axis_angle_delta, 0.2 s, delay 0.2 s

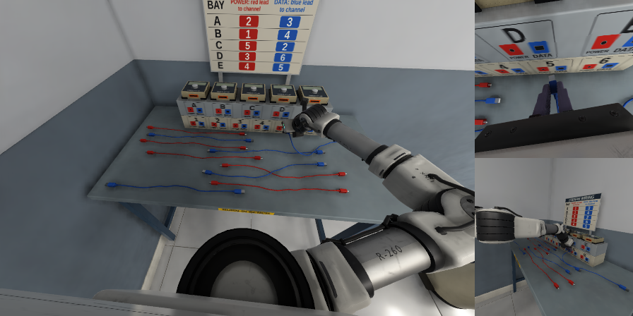R 829 -178 73, 63 8 -77, 17 -99 3, 14. Base. Head 5 50. Camera 247 7 545, 64 6 -76, 9 -100 0

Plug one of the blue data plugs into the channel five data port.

position: 0.8 -1.5 -2.1; rotation: 0.16 0.01 -0.99 9.3; gripper: 0.0
base: 0.0 0.0 0.0
